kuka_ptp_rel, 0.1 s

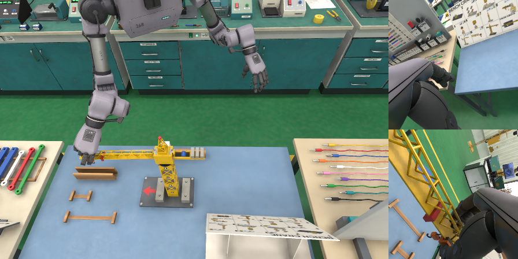R joints 12 13 111 -26 -99 8, 447 -454 1053, -24 -43 -87, 88 -47 -1, 34, tips 15 22 124, 23 71 125, 5 71 126, -12 43 55, -28 40 51. L joints -11 28 138 19 -87 20, 396 329 1028, 0 0 -100, -100 0 0, 96, tips 15 12 123, 26 -105 124, 5 -106 125, -16 -106 122, -40 -102 103. Torso joints 554. Base. Camera 1066 -300 1802, -56 26 -79, 47 88 -4

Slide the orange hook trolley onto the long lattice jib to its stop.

R: PTP_REL {A1 0.14, A2 -0.42, A3 -0.09, A4 -0.42, A5 0.04, A6 -0.19}
R: GRIP(18.4)
L: PTP_REL {A1 -0.01, A2 -0.06, A3 0.01, A4 -0.03, A5 -0.02, A6 -0.03}
